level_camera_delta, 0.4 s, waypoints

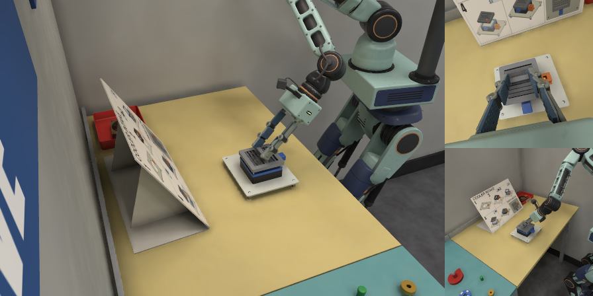R 105 638 910, -62 75 -24, -36 0 93, 43. Base. Camera 741, -1 57 82, 100 2 0

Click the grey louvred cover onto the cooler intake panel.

R499511499500500500491 B500500500
